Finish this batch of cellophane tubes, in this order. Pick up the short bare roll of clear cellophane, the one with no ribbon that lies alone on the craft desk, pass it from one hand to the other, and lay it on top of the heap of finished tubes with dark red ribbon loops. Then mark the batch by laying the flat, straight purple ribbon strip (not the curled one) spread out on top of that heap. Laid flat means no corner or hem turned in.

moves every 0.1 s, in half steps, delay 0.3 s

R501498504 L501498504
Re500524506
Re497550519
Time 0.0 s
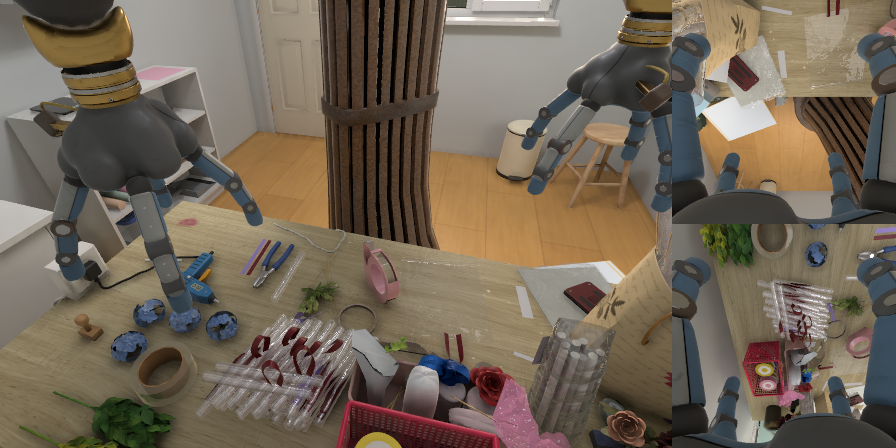C538 R445577333500600500590500543195t500390679i609500679m500609679r391500679e403450412 L599577372500600500410500457195t500610679i610500679m500390679r390500679e658522457

Re496562526
Re499570529
Re503572528
Re507572527
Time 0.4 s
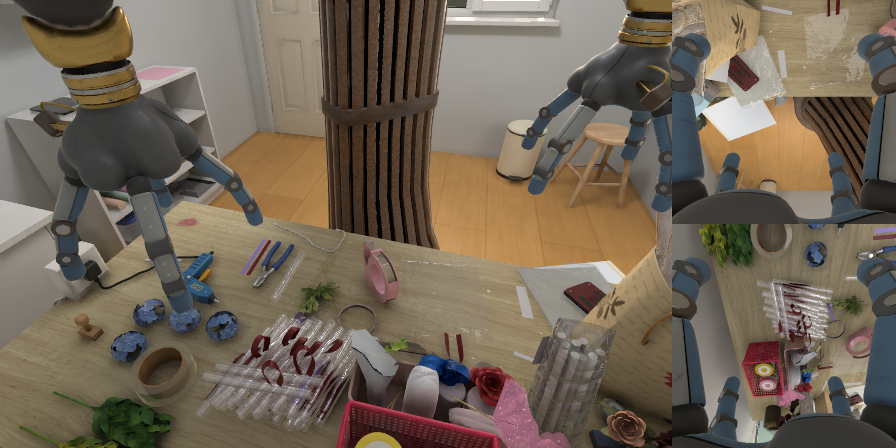C538 R445577333500600500590500543195t500390679i609500679m500609679r391500679e403455414 L599577372500600500410500457195t500610679i610500679m500390679r390500679e658522457

Re511574526
Re515574525
Re520572522
Re524572521
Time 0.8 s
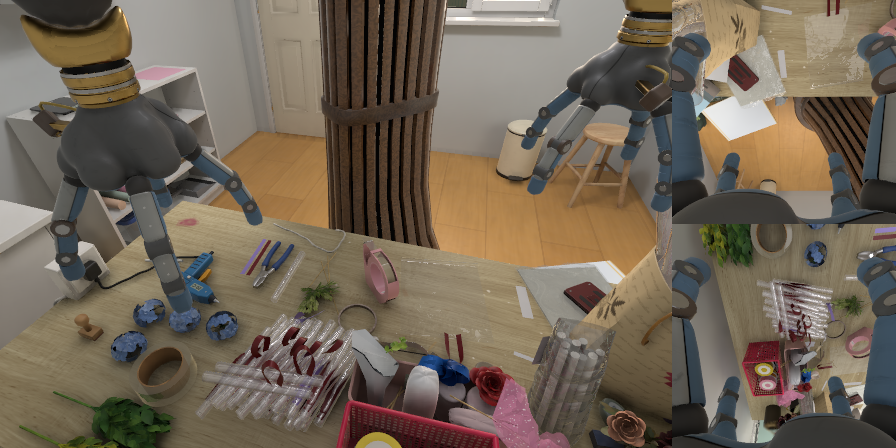C538 R445577333500600500590500543195t500390679i609500679m500609679r391500679e402470422 L599577372500600500410500457195t500610679i610500679m500390679r390500679e658522457

Re527570518
Re529568515
Re533566514
R502498501e538566511
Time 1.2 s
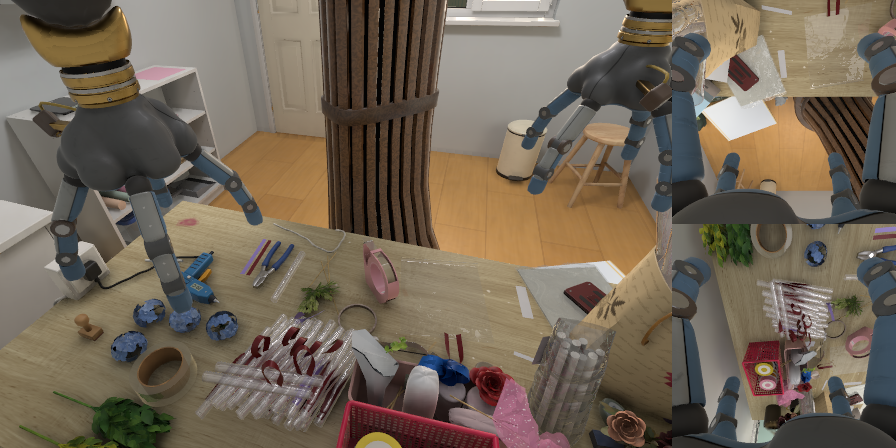C538 R445577333500600500590500543195t500390679i609500679m500609679r391500679e406485428 L599577372500600500410500457195t500610679i610500679m500390679r390500679e658522457

Re539562509
Re541560508
Re545558505
Re546554503
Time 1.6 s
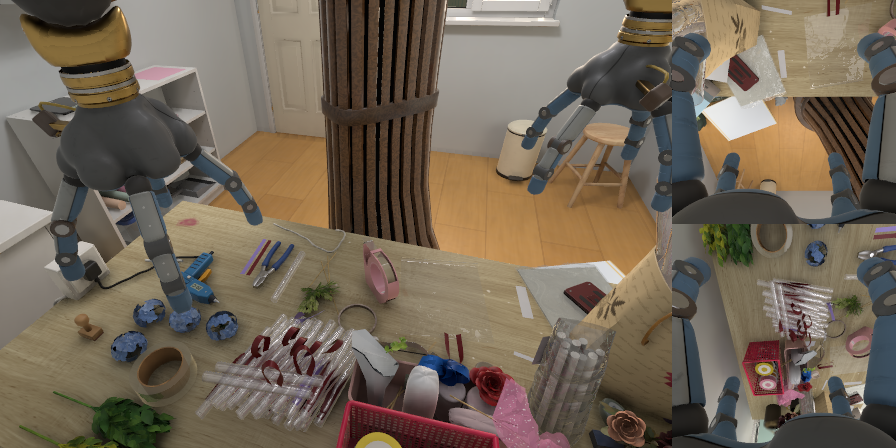C538 R445577333500600500590499543195t500390679i609500679m500609679r391500679e412500433 L599577372500600500410500457195t500610679i610500679m500390679r390500679e658522457

Re548552500
Re549550500
Re551546497
Re550542495
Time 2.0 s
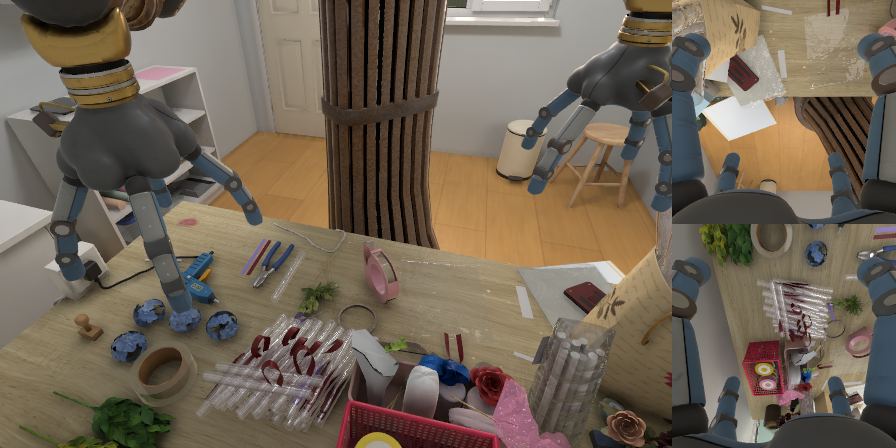C538 R445577333500600500590499543195t500390679i609500679m500609679r391500679e422513435 L599577372500600500410500457195t500610679i610500679m500390679r390500679e658522457

Re550538494
Re550536494
Re549532492
Re549530490
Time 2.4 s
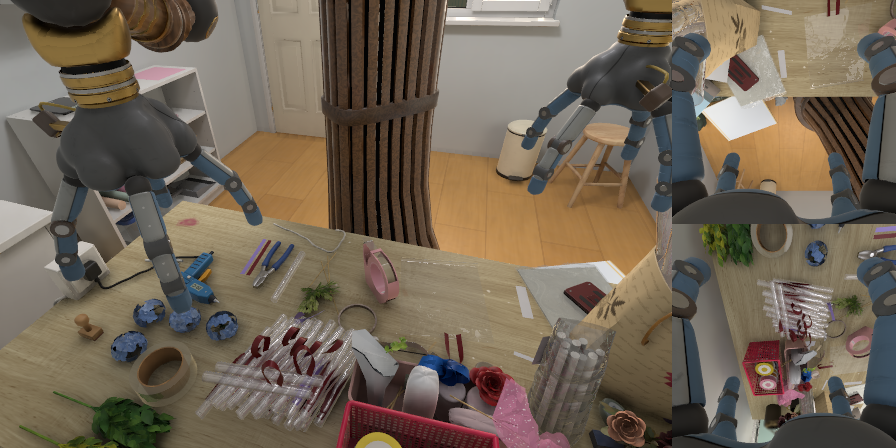C538 R445577333501600500590499543195t500390679i609500679m500609679r391500679e432523436 L599577372500600500410500457195t500610679i610500679m500390679r390500679e658522457

Re549526490
Re547524488
Re545522489
Re544520487
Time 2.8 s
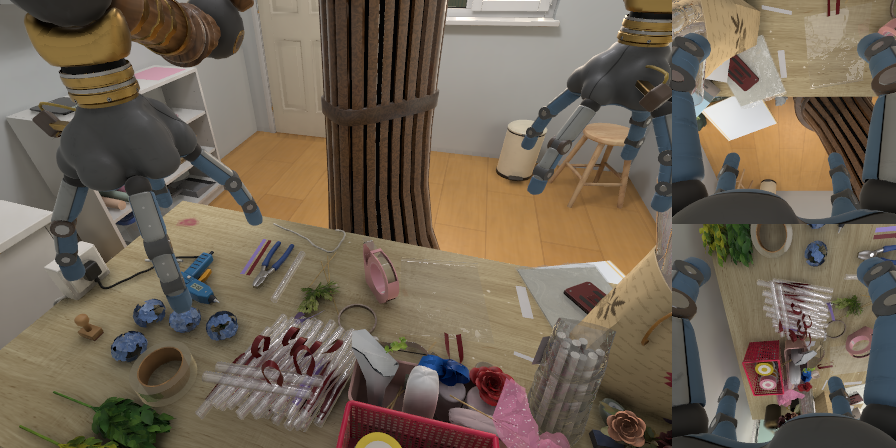C538 R445577333501600500590499543195t500390679i609500679m500609679r391500679e443531435 L599577372500600500410500457195t500610679i610500679m500390679r390500679e658522457

Re542516487
Re540512488
R501498504e538512488
Re536510487
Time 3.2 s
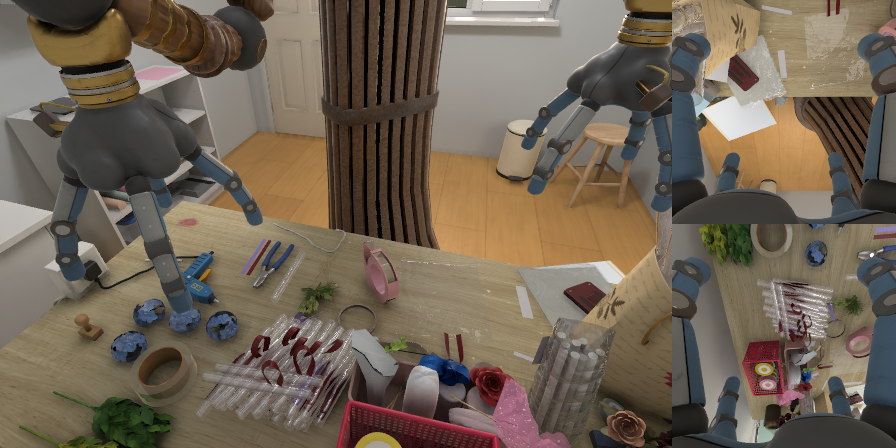C538 R445577333501600500590499543195t500390679i609500679m500609679r391500679e454536433 L599577372500600500410500457195t500610679i610500679m500390679r390500679e658522457

Re534510487
hold
Re511502493
hold
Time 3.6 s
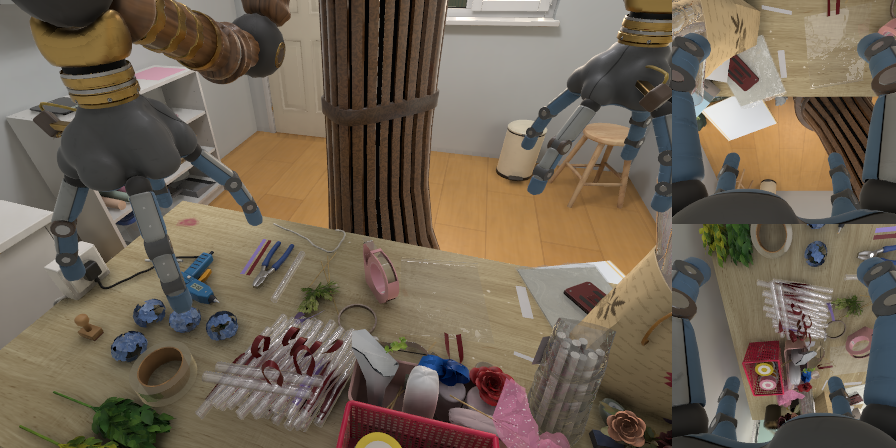C538 R445577333500600500590500543195t500390679i609500679m500609679r391500679e462539431 L599577372500600500410500457195t500610679i610500679m500390679r390500679e658522457

R501498504
hold
hold
R504506516500506500500t500505500i495500500m500495500r505500500 L491502504501500504500t500495500i495500500m500505500r505500500
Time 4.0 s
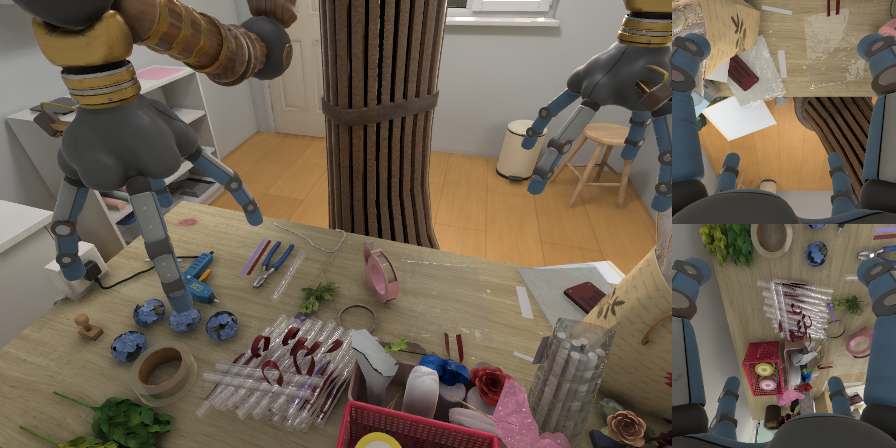C538 R445577333500600500590500543195t500390679i609500679m500609679r391500679e466540430 L599577372500600500410500457195t500610679i610500679m500390679r390500679e658522457

R509516529500514500500t500511500i490500500m500490500r510500500 L479506505501498510500t500489500i489500500m500511500r511500500
R515526544500522500500t500511500i489500500m500489500r511500500 L465508507502496516500t500489500i488500500m500512500r512500500
R518534555500530500500t500509500i489500500m500489500r511500500 L455510509503496520500t500491500i489500500m500511500r511500500
R521540565500534500500t500506500i489500500m500489500r511500500 L445514510504496524500t500494500i489500500m500511500r511500500
R520544569500536502500t500505500i489500500m500489500r511500500 L438518509504496526500t500495500i489500500m500511500r511500500e477516506
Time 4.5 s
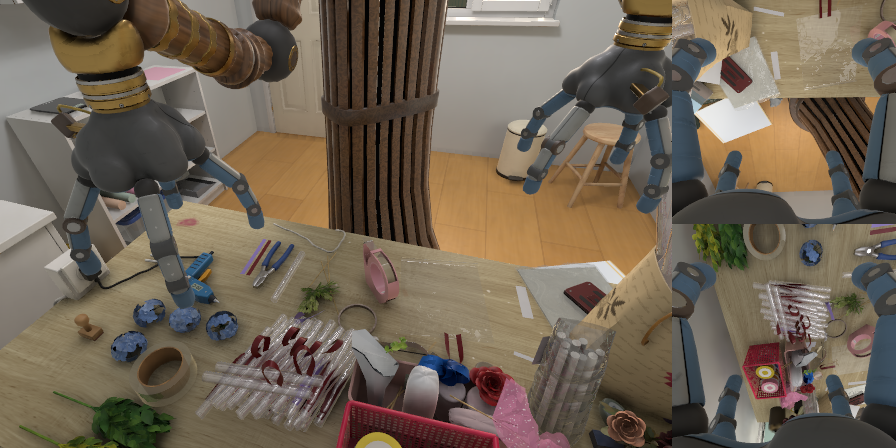C538 R447579337500600500593500537183t500398679i602500679m500602679r398500679e468542433 L596578372495600501410496456184t500602679i602500679m500398679r398500679e657523458

R520544569500536502500t500505500i489500500m500489500r511500500 L435520510505496528500t500495500i489500500m500511500r511500500e475516508
R521546567500536500500t500507500i489500500m500489500r511500500 L433518511505496530500t500493500i489500500m500511500r511500500e472520511
R522546569500536500500t500508500i489500500m500489500r511500500 L433518511505494530500t500492500i489500500m500511500r511500500e470520514
R522544569502536500500t500508500i489500500m500489500r511500500 L435518510504494530500t500491500i489500500m500511500r511500500e471520516
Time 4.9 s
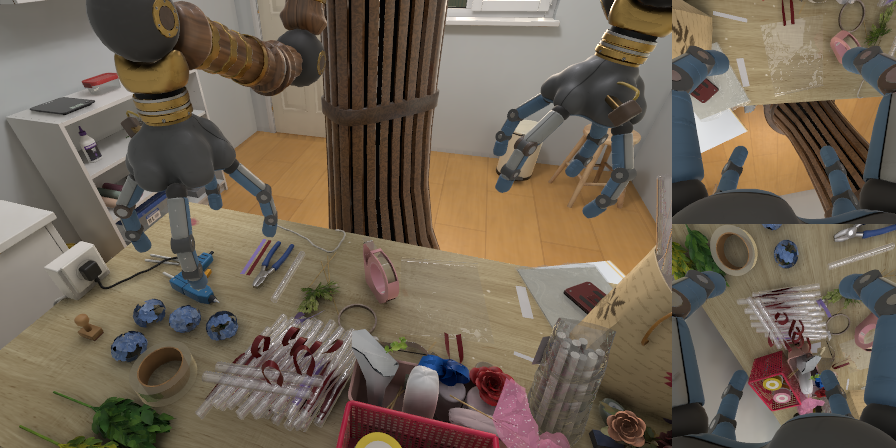C538 R451589351500600500599500511161t500407679i588500679m500588679r412500679e481548444 L582582374478597505414482453161t500593679i588500679m500412679r412500679e651527460

R522544569502536501500t500509500i489500500m500489500r511500500 L435520512504496530500t500491500i488500500m500512500r512500500e471520516
R522546569500536502500t500509500i489500500m500489500r512500500 L435520512503494528500t500491500i488500500m500512500r512500500e470520514
R522544569500536500500t500509500i488500500m500488500r512500500 L433520511505494528500t500491500i488500500m500512500r512500500
R522544569500536500500t500509500i488500500m500488500r512500500 L433518511505494530500t500491500i488500500m500512500r512500500
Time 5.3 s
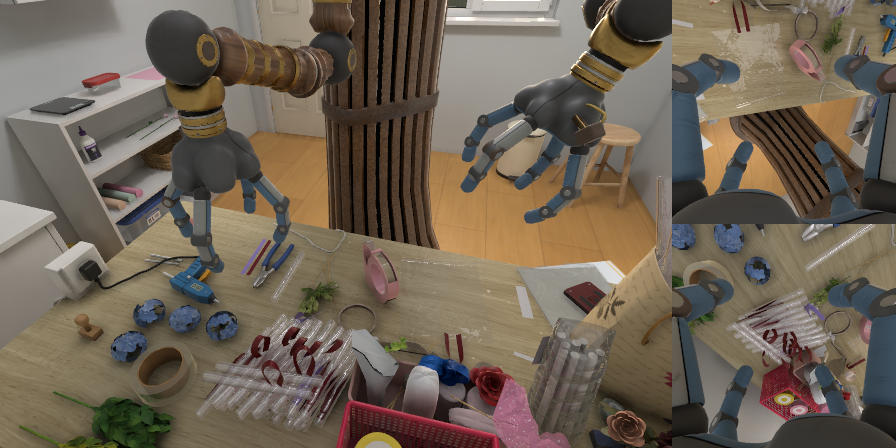C538 R455599365500600500599500483139t500417679i575500679m500575679r425500679e497551456 L567586376457590508421467449138t500583679i575500679m500425679r425500679e645531463

R521546567500536502500t500509500i488500500m500488500r512500500 L433520511504494530500t500491500i488500500m500512500r512500500
R521548567502536501500t500511500i488500500m500487500r512500500 L433520511503494528500t500489500i488500500m500512500r512500500
R521548567502536500500t500512500i487500500m500487500r513500500 L435520510505494528500t500488500i487500500m500513500r513500500
R521550567500536500500t500512500i487500500m500487500r513500500e555486538 L433520513505494530500t500488500i487500500m500513500r513500500
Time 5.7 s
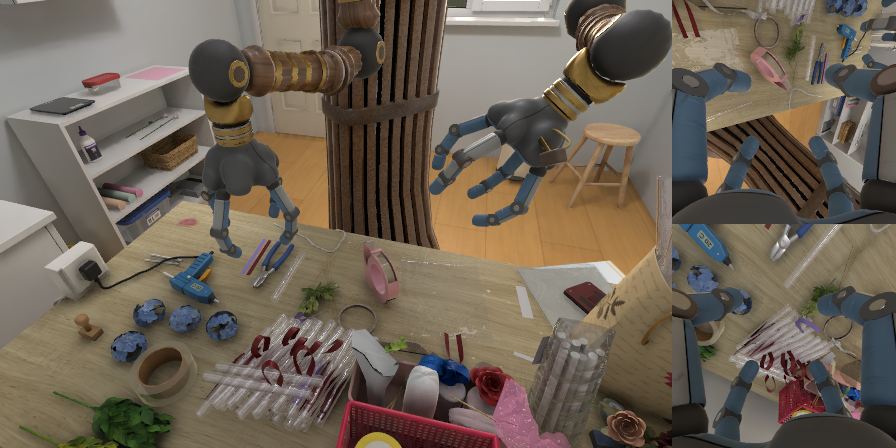C538 R460609379500600499590499457113t500428679i561500679m500561679r439500679e514551466 L551590378438578510432453444112t500571679i560500679m500440679r440500679e639536466

R523552564500536502500t500513500i487500500m500487500r513500500e553484538 L433520511504494530500t500487500i487500500m500513500r513500500
R521554565500536502500t500513500i487500500m500487500r513500500 L433520511503494528500t500487500i488500500m500512500r512500500
R521554565500536500500t500513499i488500499m500489499r511500499 L433520511503494528500t500487500i494500500m500506500r506500500
R520556563500536500500t500513499i493500499r507500499e535484532 L433520513503494528500t500487500i496500500m500504500r504500500
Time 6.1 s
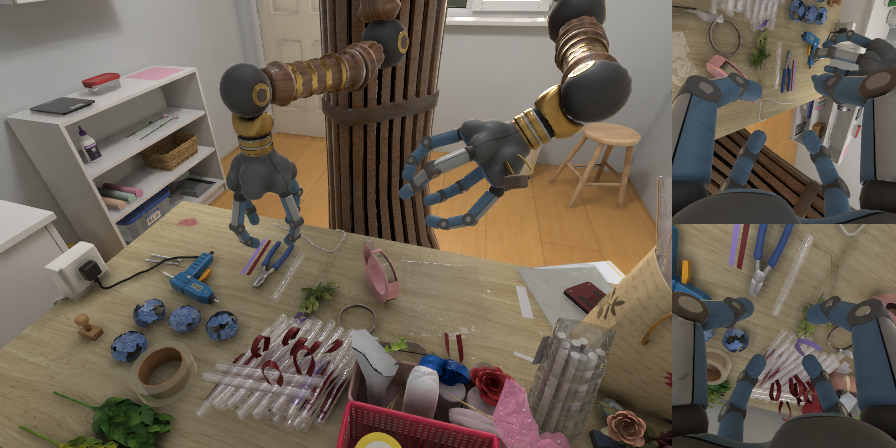C538 R464621393500600500575499434084t500443679i546500679m500546679r454500679e528548474 L536594380423563510445443439083t500557679i545500679m500455679r455500679e631539468

R519562557500532502500t500513500i496500500r504500500e524488531 L433520513505494528500t500497499i495500498m500505498r505500498
R517566549500528502500t500501500i496500499m500496499r504500499e525490516 L435520512505494528500t500492496i485500494m500515494r516500494
R511566534500520500500t500507497i485500494m500485494r515500494e515494500 L443518510504496526500t500496500i499500500m500501500r501500500
R507562519500510500500t500504500i499500500m500499500r501500500e500500494 L452514508503496520500t500493499i494500498m500506498r506500498
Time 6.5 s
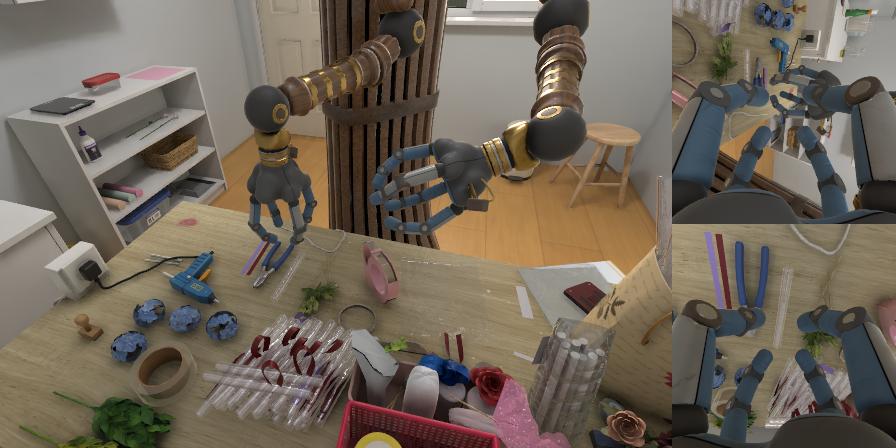C538 R469633407500600500554500416055t500460679i534500679m500534679r466500679e538545481 L520598382411545509460435435058t500540679i537500679m500463679r463500679e624540469

R502550508t500508498i494500498m500495498r506500498e492504494 L466510504502496514500t500489497i489500495m500511495r511500495
R501536504t500498502i507500503m500507503r493500503e492504494 L479506505501498510500t500501501i505500502m500495502r495500502
R500516502t500499500i502500501m500502501r498500501 L491500504t500504502r490500503
Rt500499501i506500502m500505502r494500502 Lt500506503
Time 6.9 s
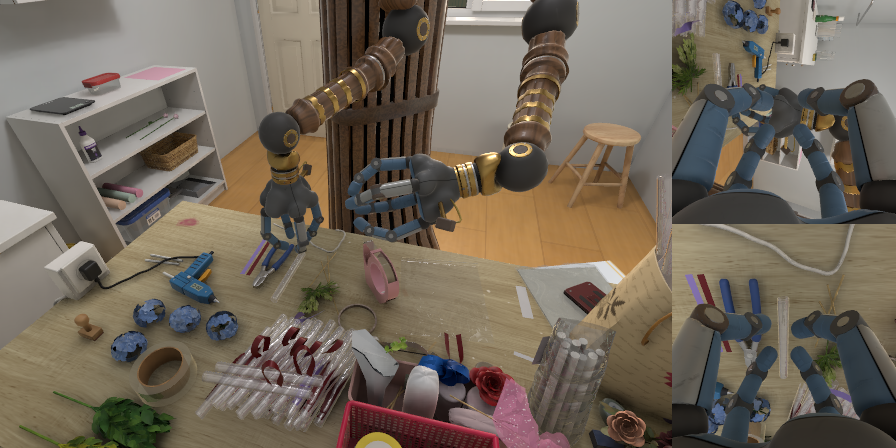C538 R471648413500600500543500410040t500467678i527500677m500527676r473500677e541543482 L508602384405529508474432431044t500534678i529500677m500471677r471500677e616539465

hold
R503498503 L501498504i502500500m500498500
hold
hold
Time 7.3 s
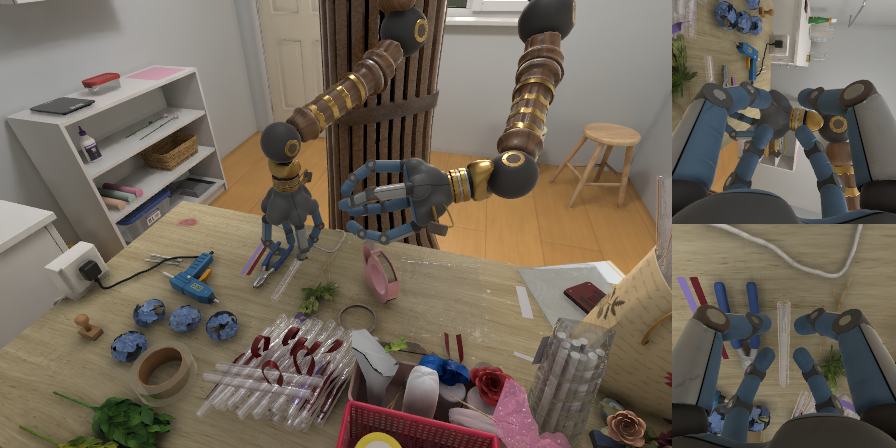C538 R471651413500600500543500410044t500467678i531500678m500531678r469500678e540544481 L506602384404526508476432431050t500536679i534500679m500466679r465500678e614539464

L501498504
R501498504 L501496506
hold
hold
hold
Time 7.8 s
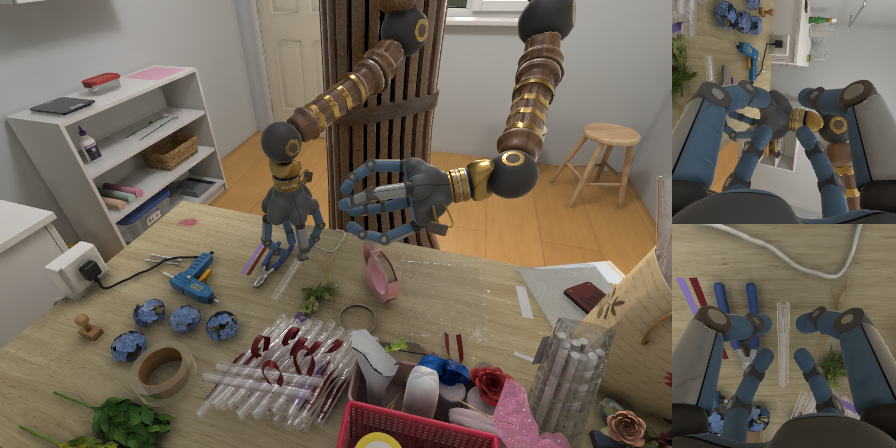C538 R471651413500600500543500410045t500467678i532500679m500532678r468500679e540544482 L506602384404526508476432431052t500536679i535500679m500465679r464500678e614539464

R500510500
R500524500
R498532500
R499532502
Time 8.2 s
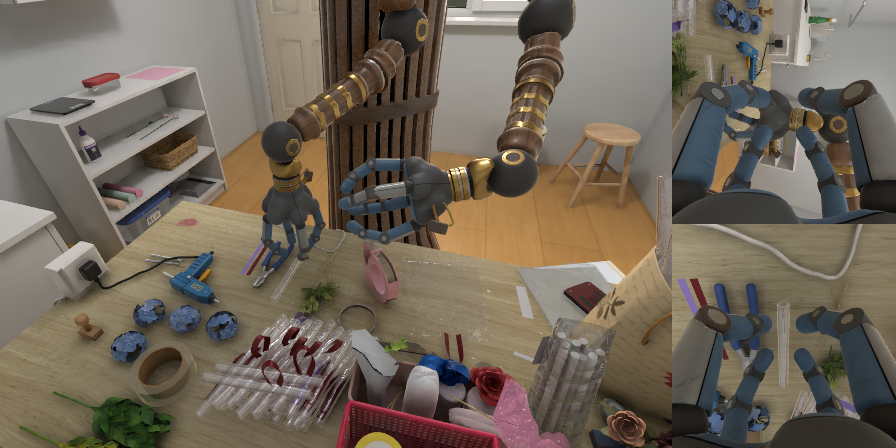C538 R471651413500600500543500410045t500467678i532500679m500532678r468500679e541544482 L506602385404526508476432431052t500536679i535500679m500465679r464500678e614539465

R500528502
R500522502
R500512502
hold
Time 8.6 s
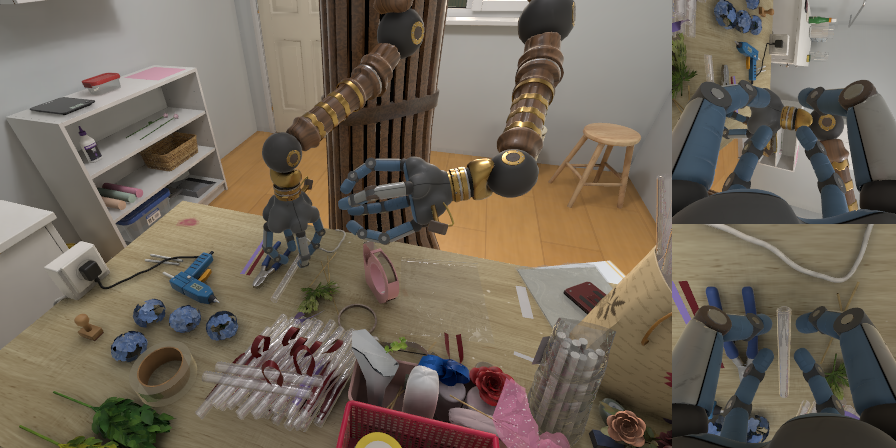C538 R470658413500600500543500410045t500467678i532500679m500532678r467500679e538545481 L506602384404526508476432431052t500536679i535500679m500465679r464500678e614539465

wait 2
Rt500504500i495500500m500496500r505500500
hold
Rt500504500i495500500m500496500r505500500
Rt500504500i495500500m500496500r505500500
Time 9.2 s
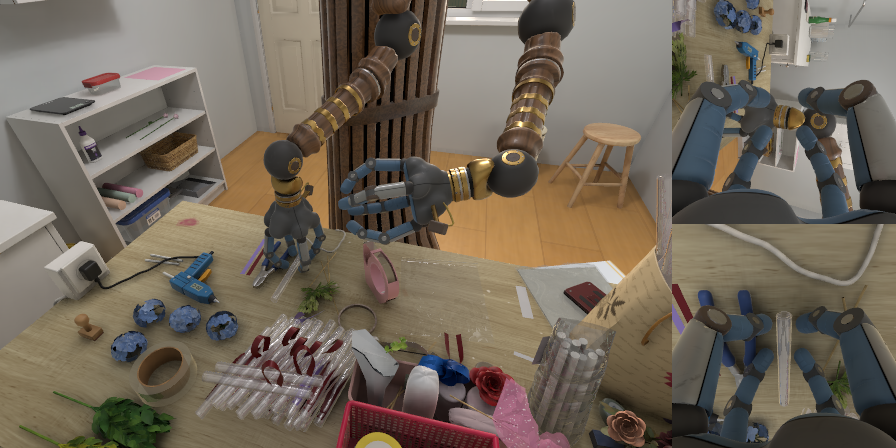C538 R471661413500600500543500410045t500467678i532500679m500532678r467500679e536545480 L506602385404526508476432431052t500536679i535500679m500465679r464500678e614539465

Rt500504500i495500500m500496500r505500500
Rt500504500i495500500m500496500r505500500
Rt500504500i495500500m500495500r505500500
Rt500504500i499500500m500495500r506500500
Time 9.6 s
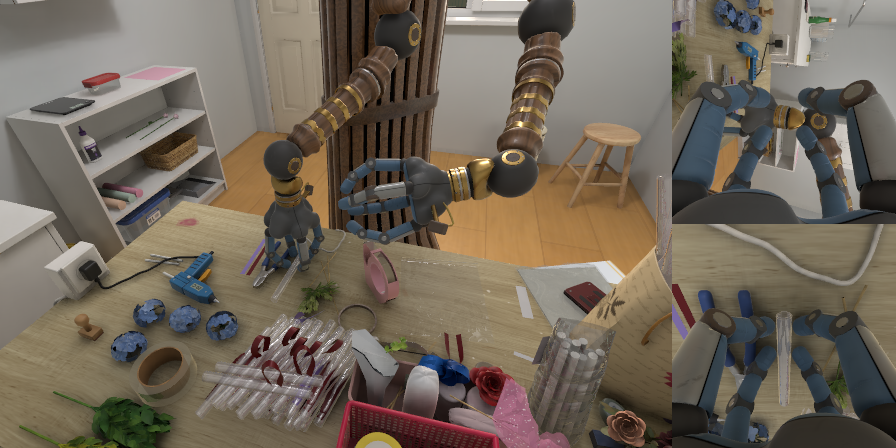C538 R471661413500600500543500410036t500472678i527500679m500528679r473500679e536545480 L506602385404526508476432431052t500536679i535500679m500465679r464500678e614539465

Rt500501500i497500499m500498499r503500499
R500500502t500503498i492500496m500494497r507500496
Ri490500495m499493496r508500495
Rt500503498i492500496r507501496
Rt500503498i494499497r505502497
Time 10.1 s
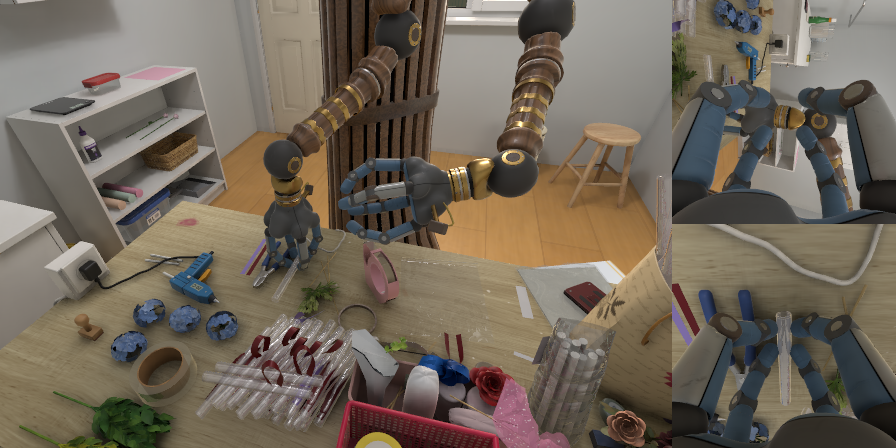C538 R471661413500600500543500410028t500477679i524500680m501524679r478500680e537545480 L506602385404526508476432431052t500536679i535500679m500465679r464500678e614539465

Ri495498498m499495498
hold
hold
R500480502499500494500 L497498503
R499458502497498486500i495497497m498495497e501500496 L495500503
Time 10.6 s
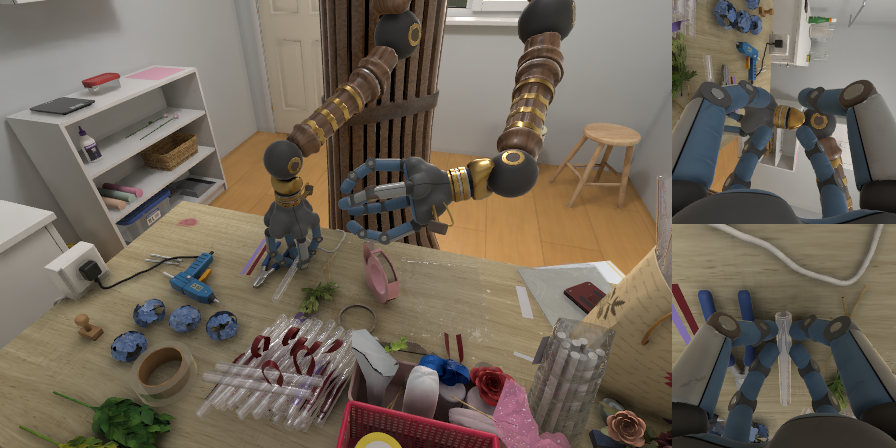C538 R471661413500600500543500410025t500477678i521501678m501522678r479499678e536545480 L506602385404526508476432431052t500536679i535500679m500465679r464500678e614539465

R499438502495496479500e498502492 L495500503
R499426502495494472500r504503498 L495500503
R500426502494494468500m498496498e465512501 L492500502
R502434501493494465500e454514497 L492500502
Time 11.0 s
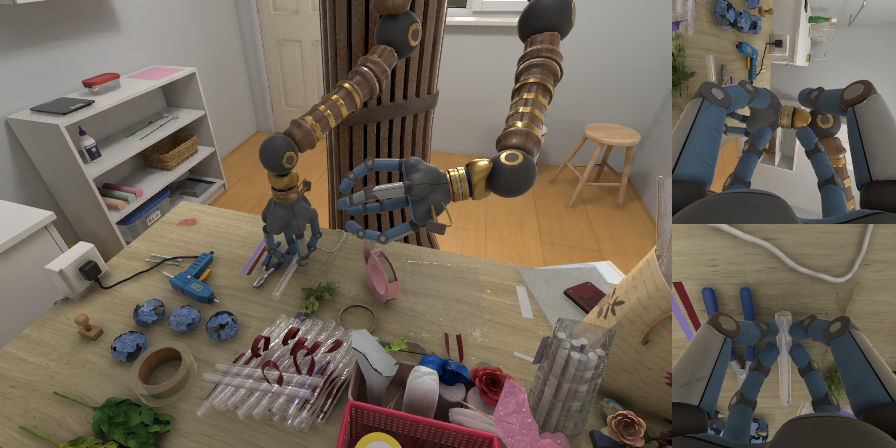C538 R471657413505600499544497410024t500478677i521501678m501522678r480499678e537545480 L505602385404526508476432431052t500536679i535500679m500465679r464500678e613539464

R506444500493494463500 L491502504
R508452500493494463500 L489502505
R510458499494494460500 L488502503
R510458499494492460500 L488502503
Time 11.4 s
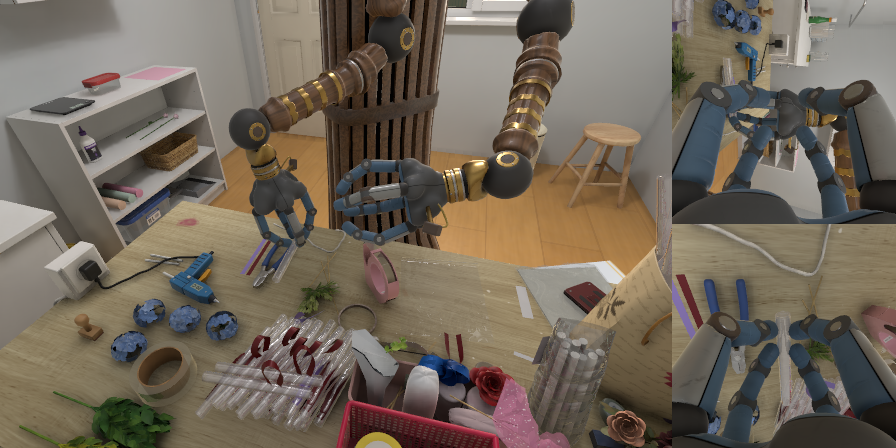C538 R472642413526596494545483412024t500477677i521500678m501521677r480499678e532547480 L504602385404526508476432431052t500536679i535500679m500465679r464500678e612539464

R508460500493492463500e444512483 L486504503
R508462500493494465500e447510487 L487504505
R507472502495496472500i495496498m497497498e457506492 L491500504
R505484503498498484500e466504504 L497498503
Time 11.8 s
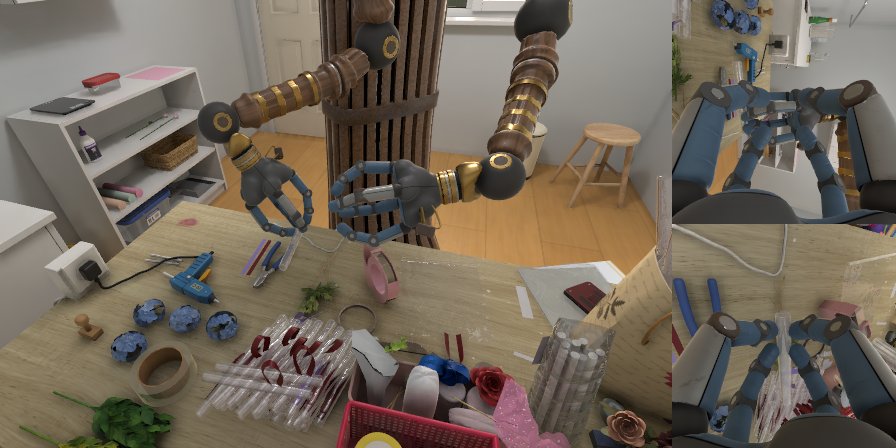C538 R475632412552585492542466416024t500477677i521500678m501521677r480499678e523550475 L501603385404526508476432431052t500536679i535500679m500465679r464500678e611538463

R504490501498498490500e472502513 L500498502
R504490501498498490500e471502516
R503492503498498492500e470500518 L499498502
R500492502498498492500e470500518 L497498503
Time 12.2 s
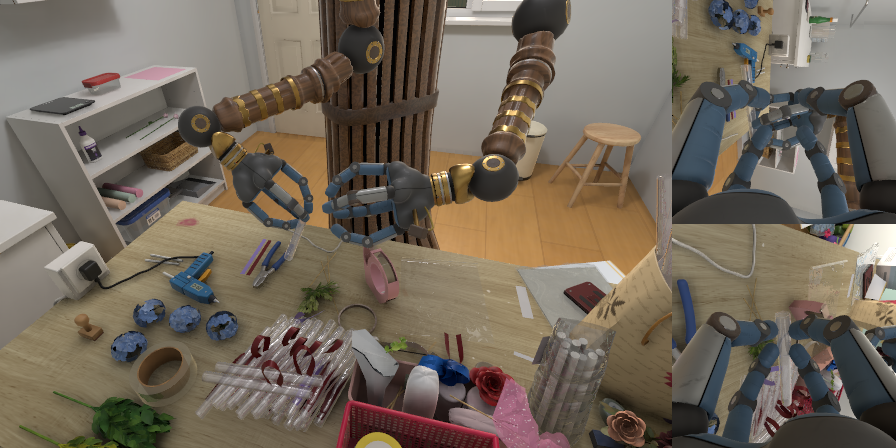C538 R476625412567573490537455419024t500477678i521500678m501521677r480499678e514551475 L499604385404526508476432431052t500536679i535500679m500465679r464500678e609537462

R502490501498500492500e471500516
R503490503498500492500e475500515 L499500502
R503490503498498492500e474498513 L499500502
R502488501498498490500e470498512
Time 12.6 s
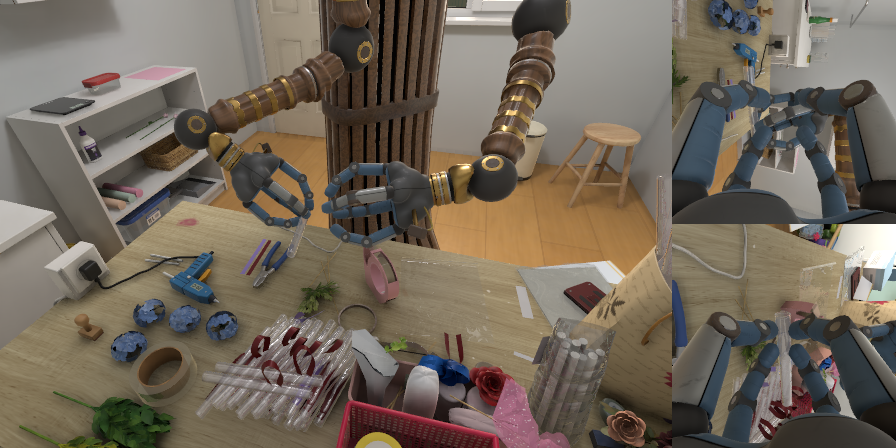C538 R477624412572569490536452420024t500477678i521500678m501521677r480499678e508551479 L498604385404526508476432431052t500536679i535500679m500465679r464500678e609537462

R502488501497498488500e469498514 L499498502
R505488503497498488500e469498514 L497498503
R504486501497498488500e468496512 L497498505
R504486501497500488500e469496510 L497498505
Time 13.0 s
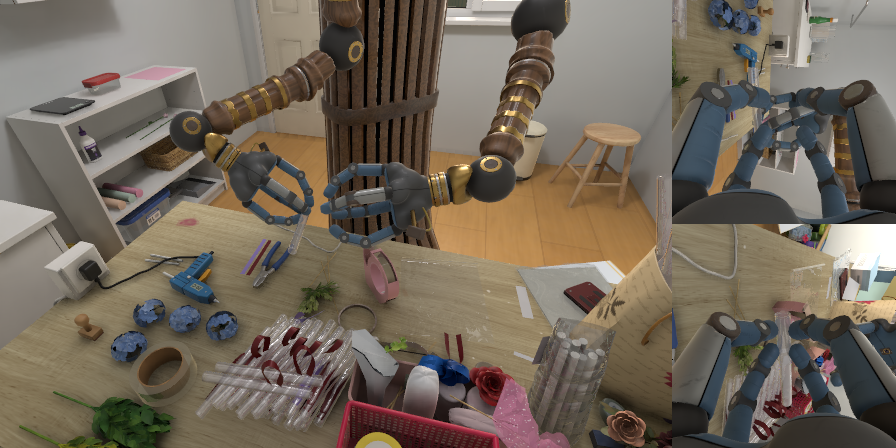C538 R478621412576564490533448421024t500477678i521500678m501521677r480499678e503551483 L498604385404526508476432431052t500536679i535500679m500465679r464500678e609537461

R505486503497498488500e471498509 L497500503
R503484503497498488500e469498508
R504482501496498484500e463494509 L499498502
R506480500495498481500e458494506 L497498503
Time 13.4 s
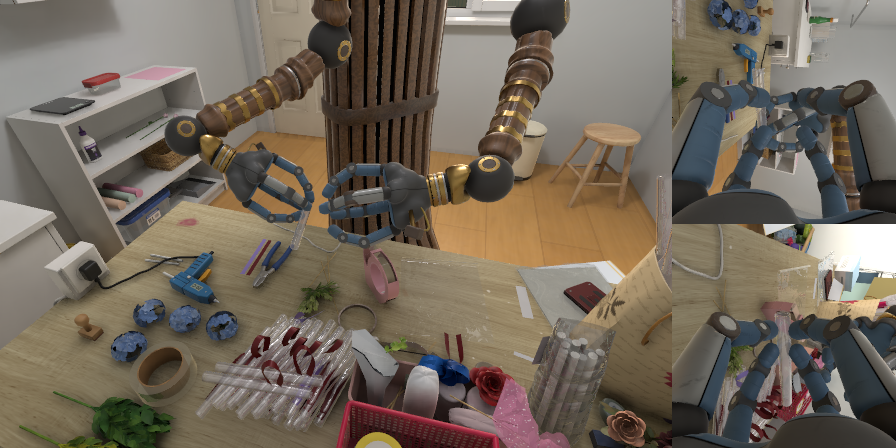C538 R479619411582557490529444422024t500477678i521500678m501521677r480499678e496550486 L497604385404526508476432431052t500536679i535500679m500465679r464500678e608537461

R507478502495496481500t500504498m496497499r504504498e458494505
R507476502497496478500e456492505 L497500503
R509472502496496474500e451490502 L497500503
R508474500494498477500e457492501 L497500503
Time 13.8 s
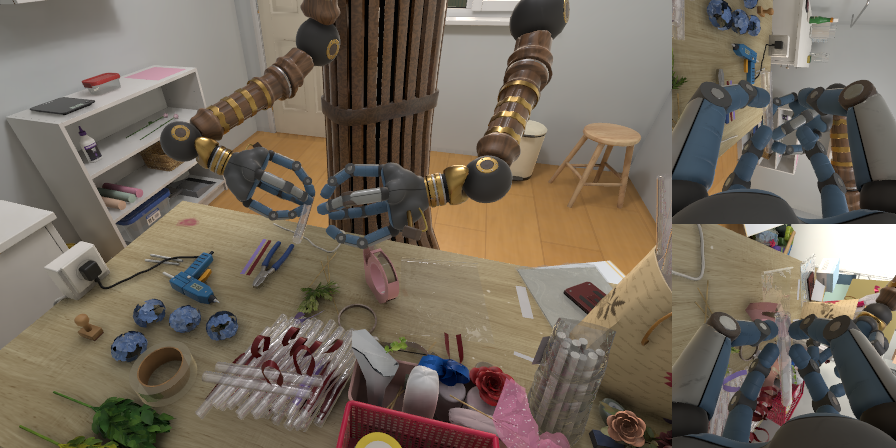C538 R480615411588547491524439425024t500477678i521500678m501521677r480499678e488549488 L496605385404526508476432431052t500536679i535500679m500465679r464500678e607537461

R506480500496498483500e469494500
R504486501497498488500e481496497 L499498504
L499498504
hold
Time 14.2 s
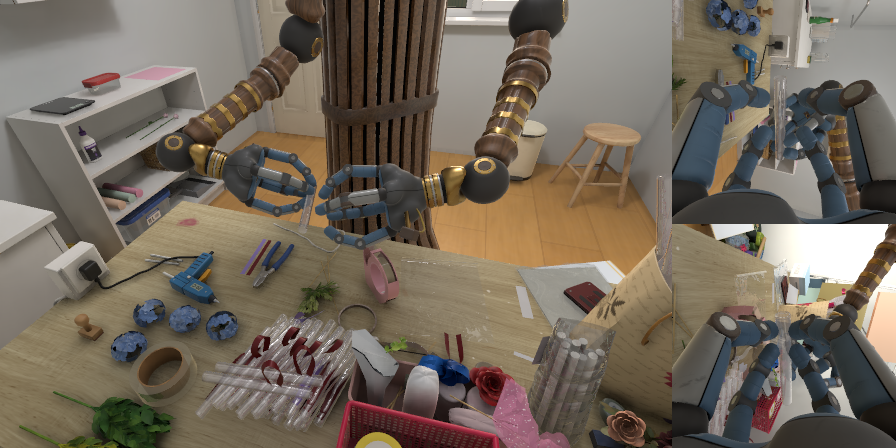C538 R482609411595531492516433427024t500478677i521500678m500522677r479500678e478547490 L495605385404526508476432431052t500536679i535500679m500465679r464500678e607536460

hold
L488502503
L474504504
L465506507
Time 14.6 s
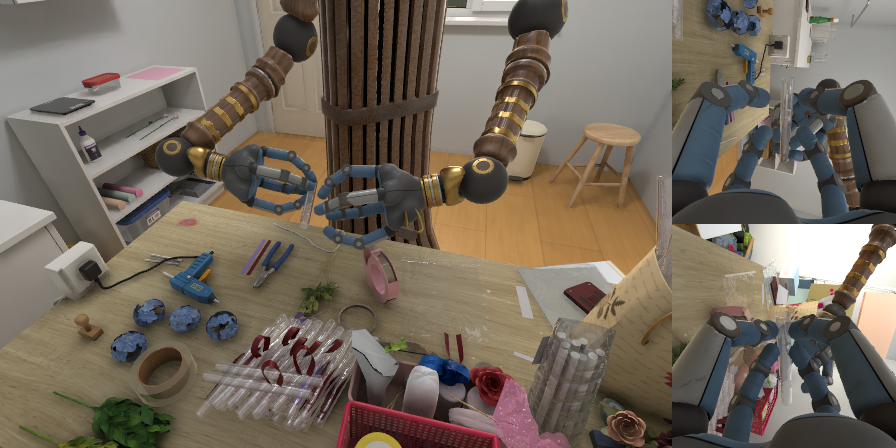C538 R482607411596526493513432428024t500478677i521500678m500522677r479500678e475546489 L495605385404526508476432431052t500536679i535500679m500465679r464500678e607536460

L462506505
L466504504
L474502504
R503498503
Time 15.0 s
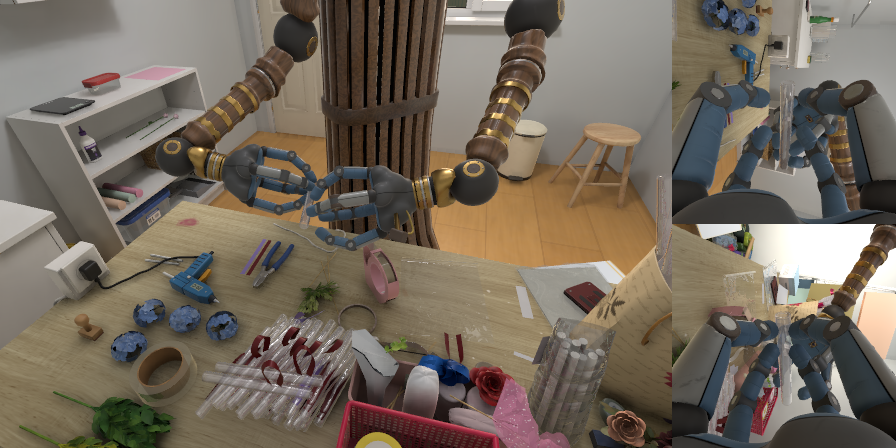C538 R482607411596526493513432428024t500478677i521500678m500522677r479500678e475546489 L490606386404526508476432431052t500536679i535500679m500465679r464500678e603535458

L499498502
hold
hold
Lt500497500i498500500m500502500r502500500
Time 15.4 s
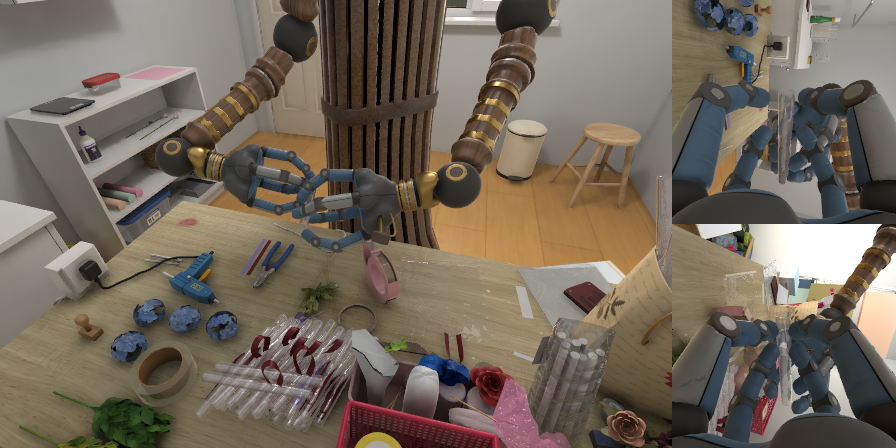C538 R482607411596526493513432428024t500478677i521500678m500522677r479500678e476546489 L484607386404526508476432431052t500536679i535500679m500465679r464500678e598533456

Lt500494500i495500500m500504500r504500500
Lm500504500
Lt500494500i495500500m500505500r504500500
Lt500494500i495500500m500505500r504500500
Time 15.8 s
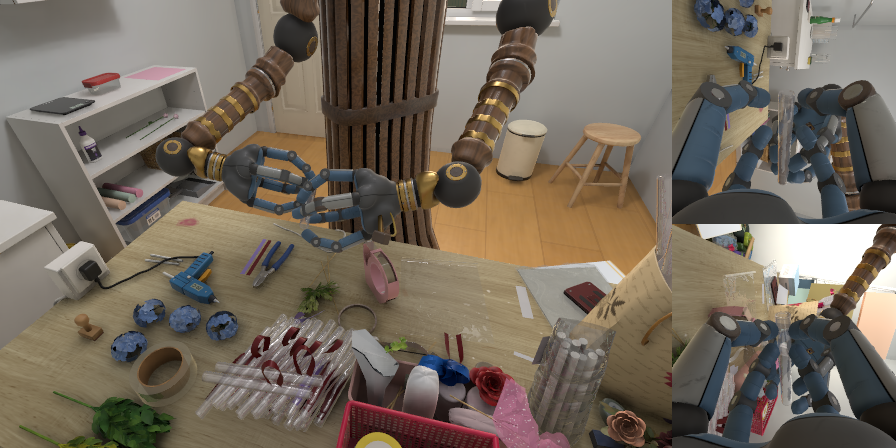C538 R482607411596526493513432428024t500478677i521500678m500522677r479500678e476546489 L484607386404526508476432431050t500534679i535500679m500465679r465500678e598533456

Lt500494500i495500500m500505500r504500500
Lt500494500i495500500m500505500r504500500
Lt500494499i495500500m500505500r504500500
Lt500494499i495500500m500505500r504500500
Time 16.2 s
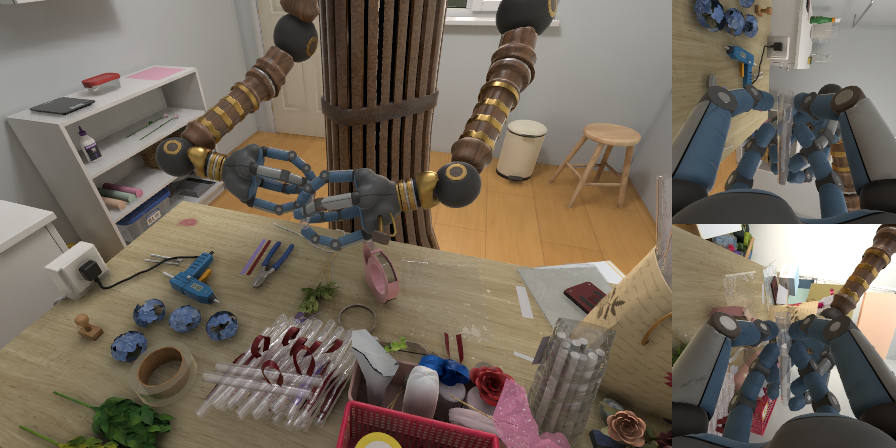C538 R482607411596526493513432428024t500478677i521500678m500522677r479500678e476546489 L484607386404526508476432431036t500527679i529500679m500471679r469500679e598533456

Lt500499499i499500500m500502500r505500500
Lm500500499r505500500
Lm500500499r505500500
Lr505500500
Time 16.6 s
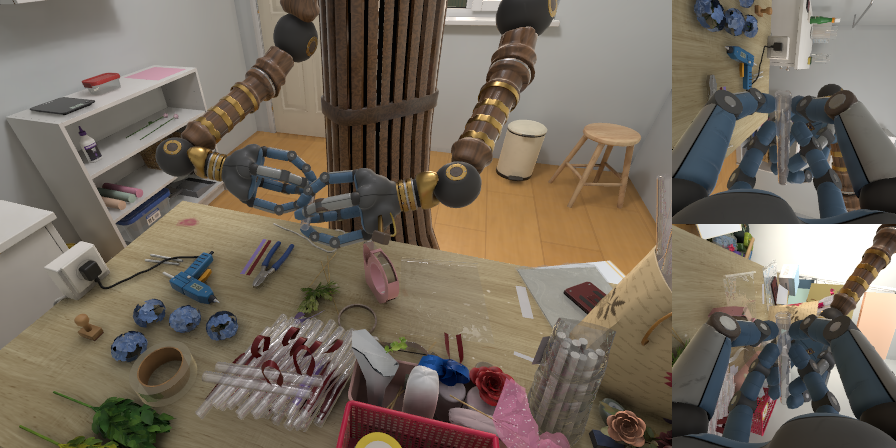C538 R482607411596526493513432428024t500478677i521500678m500522677r479500678e476546489 L484607386404526508476432431028t500522680i525500680m500475680r474500679e598533456

Lt500498499i496500498m500504499r502500499
Lt500495498i492500497m499507497r505500497
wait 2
Li494501497
hold
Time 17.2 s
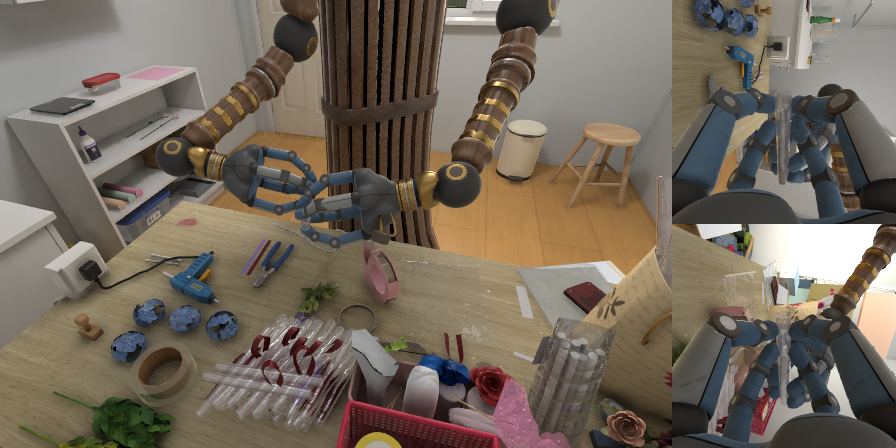C538 R482607411596526493513432428024t500478677i520500678m500522678r479500678e476546489 L484607386404526508476432431026t500522679i524499679m501476679r478500679e598533456

Lr504499498
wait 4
L503496503i495502498r504498497
hold
L503498503
hold
hold
Rt500502499i497498499m499498499r502502499
Rt500501500i499500500m501500500r500499500
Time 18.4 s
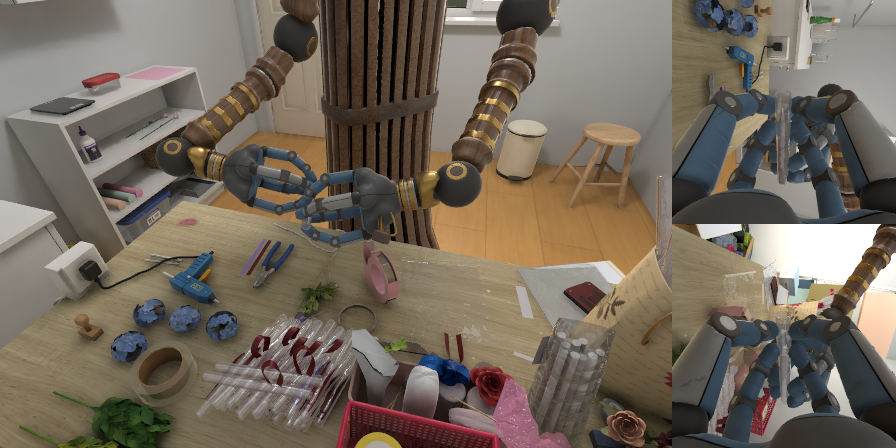C538 R482607411596526493513432428024t500478677i521500678m500522678r479500678e476546489 L484607386404526508476432431026t500522679i523499679m501476678r478500678e598533456

Rt500499500i501500500m500501500r499500500
Rt500498500i502500500m499502500r498500500
Rt500497500i502499500m499503500r497501500
Rt500497500i503499500m500504500r496500500
Rt500491501i511499500m500509501r489500501
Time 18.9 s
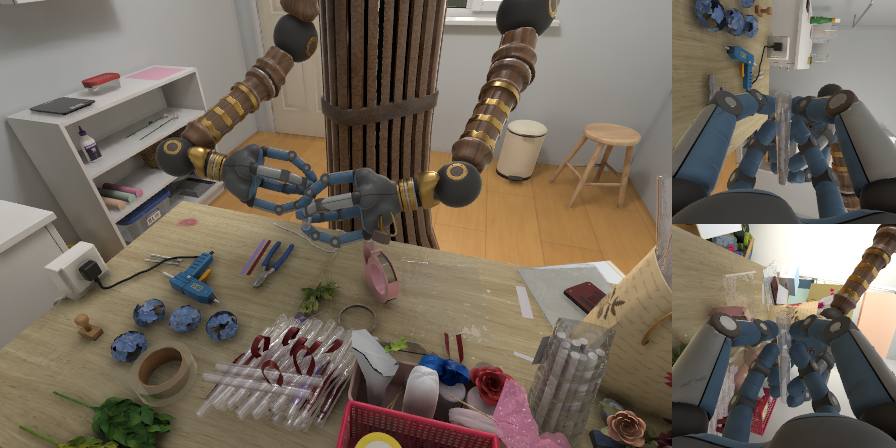C538 R482607411596526493513432428025t500477678i521501679m501522678r479499678e476546489 L484607386404526508476432431026t500522679i523499679m501476678r478500678e598534456

Rt500486501i516500500m500514501r484500501
Rm500513501
hold
Li494503497r503498499
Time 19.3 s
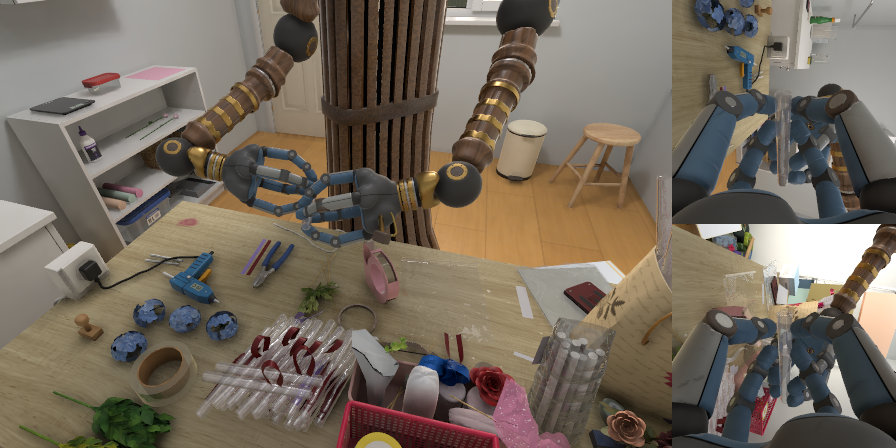C538 R482607411596526493513432428034t500473678i525500678m500527678r474500678e476546489 L484607386404526508476432431026t500522679i523499679m501476678r479500678e598533456

Rt500499500
Ri501500500
hold
R491496504
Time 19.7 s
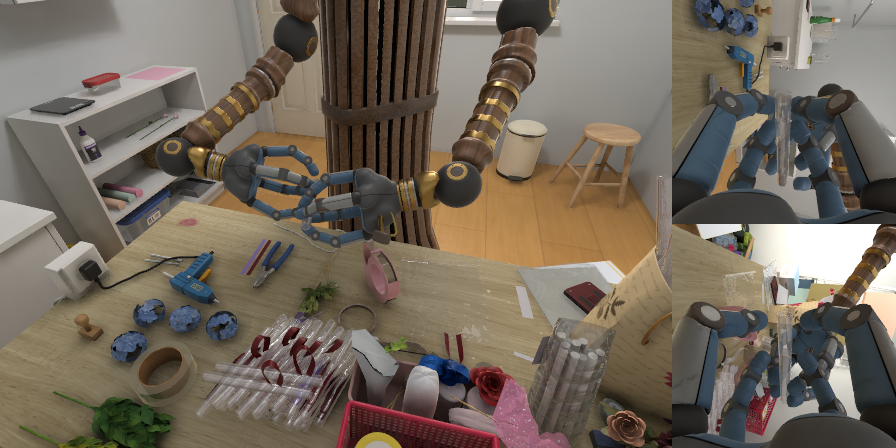C538 R482607411596526493513432428058t500461679i539500678m500539679r461500679e476546489 L484607386404526508476432431026t500522679i523499679m501476678r479500678e598533456

R474492504e475494498
R450484506e451486500
R428478508500502502500e425474507
R424474509504508509500e422464528 L499496502498502499500
